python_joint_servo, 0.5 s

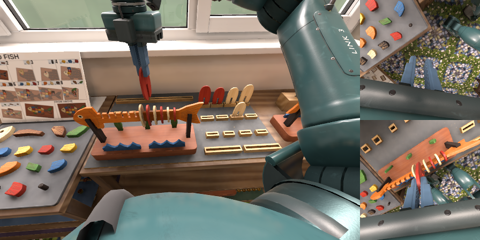R joints 120 23 -93 85 -63 102 -79, 449 -81 1021, -1 0 -100, -61 -79 1, 5. L joints 115 70 -83 117 113 -113 -15, 343 311 990, 1 1 -100, -92 -39 -1, 17. Torso joints 243. Base. Head -24 45. Camera 104 -33 1173, 65 -29 -71, -41 -91 0
right.servo_j([2.088, 0.408, -1.617, 1.481, -1.101, 1.776, -1.378])
right.gripper.move(0.005)
left.servo_j([2.011, 1.224, -1.441, 2.045, 1.966, -1.976, -0.261])
left.gripper.move(0.017)
torso.move(0.243)
base.move(0.000, 0.000, 0.000)
head.move(-0.418, 0.784)

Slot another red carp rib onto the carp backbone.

right.servo_j([2.042, 0.281, -1.598, 1.437, -1.126, 1.729, -1.580])
left.servo_j([2.011, 1.224, -1.441, 2.044, 1.967, -1.977, -0.262])
head.move(-0.417, 0.784)
